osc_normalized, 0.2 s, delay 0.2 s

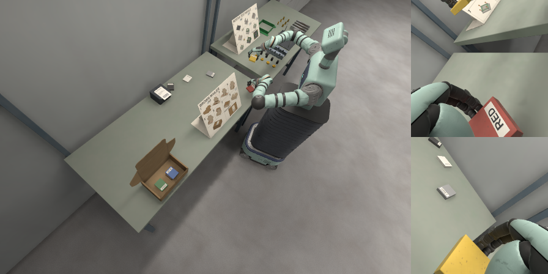R 485 -211 971, 1 0 -100, 100 -2 1, 50, tips 12 3 105, 17 66 105, 4 67 105. L 396 15 873, 0 0 -100, -82 57 0, 50, tips 12 -5 105, 18 -68 106, 4 -68 106. Base. Camera 433 1260 2045, 10 -48 -87, -92 -38 11

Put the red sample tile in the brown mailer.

[-0.001, 0.007, 0.002, 0.000, 0.000, 0.000, 0.11, 0.000, 0.000, 0.000, 0.000, 0.000, 0.000, 0.000, 0.000, 0.000, -0.001, 0.006, 0.001, 0.000, 0.000, 0.000, 0.12, 0.000, 0.000, 0.000, 0.000, 0.000, 0.000, 0.000, 0.000, 0.000, -0.044, 0.140, 0.020]
